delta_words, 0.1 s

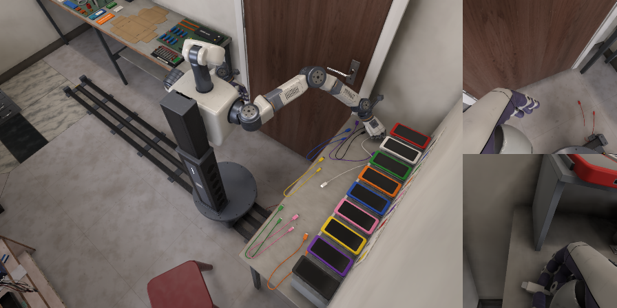R 649 1323 934, 34 93 17, 45 0 -89, 1, tips 17 35 105, 18 57 108, 7 44 69, -10 40 61, -21 40 55. L -77 1320 1237, 6 74 -67, -68 -46 -57, 96, tips 15 12 123, 21 -106 124, 4 -106 125, -13 -107 122, -28 -104 102. Base. Camera 2104, -9 84 54, 99 10 0

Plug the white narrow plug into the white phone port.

R up 18 tipaway 0 close 1t501502500i501496498m500500497r500500497l500500498 L right 0 B500500500
